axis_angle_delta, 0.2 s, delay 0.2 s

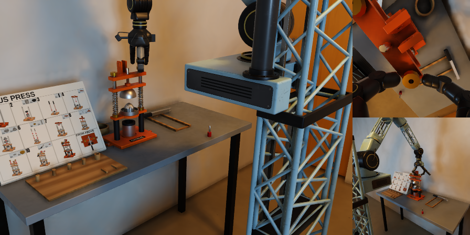R 657 0 302, 1 1 -100, 79 -61 0, 36, tips 0 -31 158, 30 124 157, 0 29 160, -30 121 161. Base. Camera -520 963 629, 66 -67 -34, -71 -71 1

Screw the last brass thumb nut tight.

position: 0.2 0.4 0.2; rotation: 0.00 -0.01 1.00 32.2; gripper: 3.6; thumb: 0.0 0.0 0.0; index: 0.0 0.0 0.0; middle: 0.0 0.0 0.0; ring: 0.0 0.4 -0.4
base: 0.0 0.0 0.0
